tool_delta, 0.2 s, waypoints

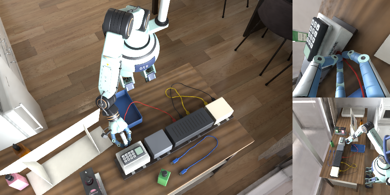R -102 1136 408, 32 75 -57, -38 66 65, 6, tips 0 -5 141, 13 3 145, -14 3 145. Base. Camera 1190, 0 86 51, 100 0 0

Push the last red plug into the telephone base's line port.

R500502483500499501503t500497500i502502500m499503500 B500500500
